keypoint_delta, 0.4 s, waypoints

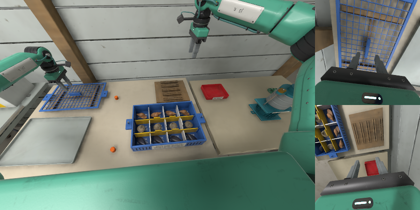R 189 274 569, 0 100 1, -10 -1 100, 50. L -584 466 514, 0 100 0, 9 0 -100, 46. Base. Camera 577, 0 79 61, 100 0 0

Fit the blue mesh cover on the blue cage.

R500500500 L503508501499500500499500500 B500500500
